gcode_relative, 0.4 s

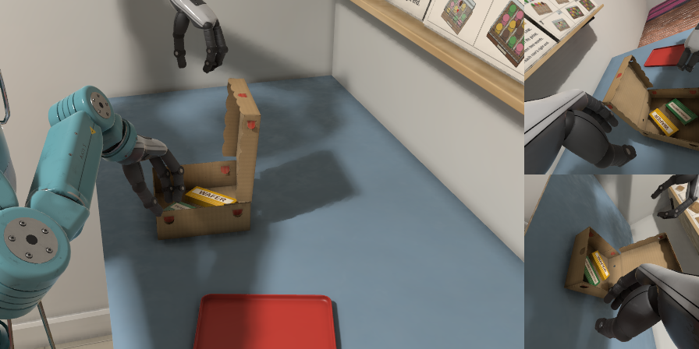R 388 -135 912, 26 -19 -95, 64 77 2, 26, tips 15 27 124, 21 67 125, 4 67 125. L 504 144 1041, -8 -7 -99, -70 71 1, 39, tips 23 -19 125, 21 -73 126, 4 -72 125. Base. Camera 291 -1071 1475, 24 84 -48, 96 -27 0

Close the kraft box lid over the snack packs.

T1 G91 G1 X-1.1 Y-1.0 Z-2.5 A-0.6 B-0.4 C0.7 S25.9
T2 G91 G1 X0.3 Y0.6 Z-0.3 A0.0 B0.0 C0.0 S38.7
